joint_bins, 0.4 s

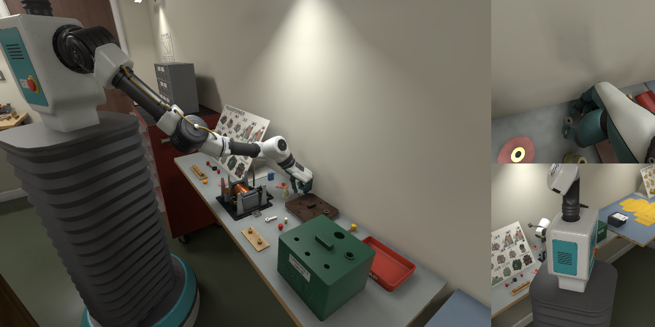R joints 15 39 46 7 -45 68, 385 -684 820, 9 3 -100, 26 -97 0, 11, tips 16 28 125, 16 65 126, 6 43 74, -10 40 66, -22 39 60. Torso joints 455. Base. Camera -395 -880 1333, 78 45 -44, 49 -87 -3

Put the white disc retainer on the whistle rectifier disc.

131 126 121 126 132 127 0 127 132 128 128 123 128 128 128 128 128 128 128 128 128 128 128 128 128 128
